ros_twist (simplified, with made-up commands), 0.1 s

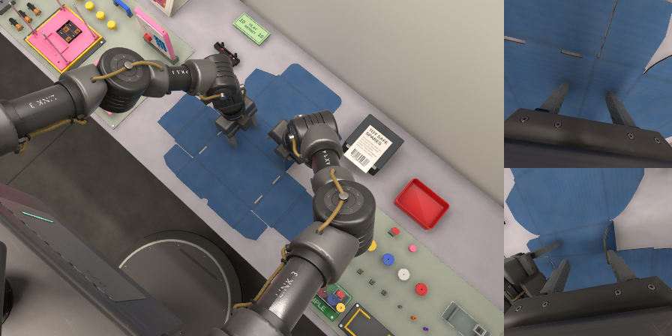R 575 -60 89, 3 28 -96, -7 -96 -28, 69. L 560 59 17, -2 -25 -97, 100 -7 0, 70. Base. Camera 244 -231 1222, 20 17 -97, 62 -79 -1

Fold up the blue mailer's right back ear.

right_twist: {linear: {x: 0.001, y: 0.082, z: -0.060}, angular: {x: 0.66, y: -0.12, z: 0.00}}
right_gripper: {position: 0.070}
left_twist: {linear: {x: 0.000, y: 0.000, z: 0.000}, angular: {x: 0.00, y: 0.00, z: 0.00}}
left_gripper: {position: 0.070}
cmd_vel: {linear: {x: 0.000, y: 0.000}, angular: {z: 0.00}}
